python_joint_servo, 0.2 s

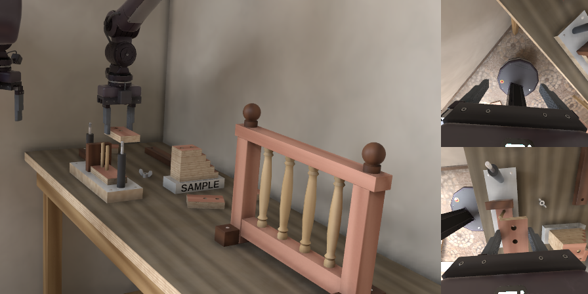R joints 94 31 -121 101 -61 -2 -87, 441 -138 162, 0 0 -100, 91 -41 0, 55. L joints -32 2 -12 137 -18 -105 42, 271 144 179, 0 -1 -100, 24 -97 1, 110. Torso joints 859. Base. Camera -808 -1242 540, 83 51 -24, 54 -84 7
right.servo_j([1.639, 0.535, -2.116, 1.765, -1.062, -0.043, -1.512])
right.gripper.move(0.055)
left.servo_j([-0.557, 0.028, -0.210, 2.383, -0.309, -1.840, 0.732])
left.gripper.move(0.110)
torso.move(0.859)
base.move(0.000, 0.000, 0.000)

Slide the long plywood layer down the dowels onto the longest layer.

right.servo_j([1.611, 0.502, -2.109, 1.799, -1.059, -0.080, -1.465])
right.gripper.move(0.045)
